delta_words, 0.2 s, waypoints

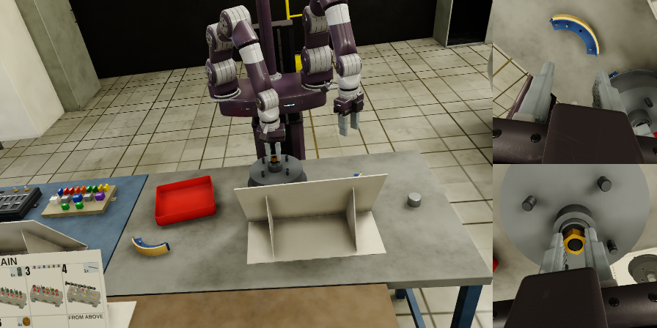R -10 754 1172, 0 100 0, 99 0 -12, 23. L 255 671 1159, 1 100 0, -79 1 -61, 46. Base. Camera 1773, -8 55 83, 99 15 0

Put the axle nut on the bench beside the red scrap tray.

R right 0 ccw 20 open 15 L right 0 B500500500
